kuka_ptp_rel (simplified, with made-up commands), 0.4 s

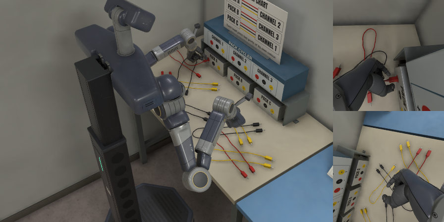R joints 92 47 -88 130 53 -82 133, 420 -212 1033, 52 74 -43, 19 -60 -78, 13, tips 15 27 124, 15 66 125, 6 44 75, -10 40 66, -22 39 60. L joints 38 43 -44 70 15 -80 121, 632 334 910, 59 -37 -72, 14 -83 54, 13, tips 15 -27 124, 15 -67 126, 7 -43 73, -10 -40 66, -21 -39 59. Torso joints 643. Base. Camera -449 -1173 2266, 34 64 -69, 85 -53 -6

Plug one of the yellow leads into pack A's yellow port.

R: PTP_REL {A1 -0.05, A2 0.03, A3 0.07, A4 -0.05, A5 0.06, A6 -0.01, A7 -0.01}
R: GRIP(13.4)
L: PTP_REL {A1 6.29, A2 -7.66, A3 -8.35, A4 16.08, A5 -5.67, A6 -0.25, A7 -11.81}
L: GRIP(13.3)
